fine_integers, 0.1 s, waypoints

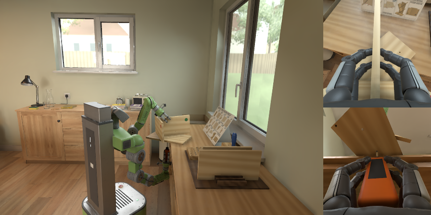R 497 -130 583, 2 -3 100, -71 -70 -1, 28, tips 19 -21 144, 18 23 145, -18 27 145, -18 -24 144. L 501 -133 900, 60 -36 -71, -51 -86 0, 7, tips 19 10 145, 18 -14 145, -18 -14 145, -18 10 145. Base. Camera -709 -1262 1362, 69 69 -20, 71 -70 1
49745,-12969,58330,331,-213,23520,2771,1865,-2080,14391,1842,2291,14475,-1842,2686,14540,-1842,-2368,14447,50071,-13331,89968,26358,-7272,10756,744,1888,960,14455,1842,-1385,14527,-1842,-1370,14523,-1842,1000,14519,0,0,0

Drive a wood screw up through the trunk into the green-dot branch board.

49809,-13006,59680,298,-193,23590,1371,1708,1291,12605,2042,-2589,11318,-1642,-2500,11490,-1642,2533,11395,50415,-13674,88438,26579,-7364,10422,0,1835,-2283,12225,1842,3433,10767,-1842,3355,10785,-1842,-3575,10746,-18,-46,-2
